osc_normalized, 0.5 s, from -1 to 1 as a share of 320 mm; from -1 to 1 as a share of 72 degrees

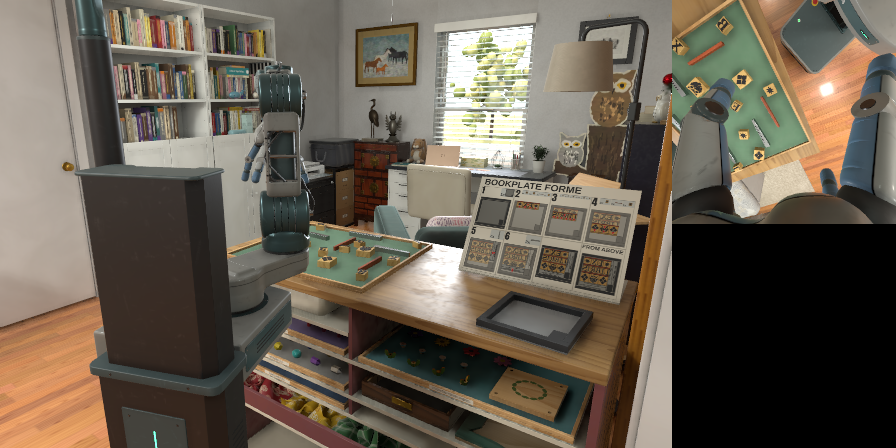R 460 63 285, 0 0 -100, 0 100 0, 160, tips 0 -93 158, 124 0 138, 0 93 158, -124 0 138. Base. Camera -771 -478 500, 93 27 -26, 28 -96 -1

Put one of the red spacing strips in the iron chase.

[0.000, 0.000, 0.000, 0.000, 0.000, 0.000, -1.00, 0.000, 0.000, 0.000, 0.000, 0.000, 0.000, 0.000, 0.000, 0.000, 0.000, 0.000, 0.000, 0.130, -0.015, -0.189]
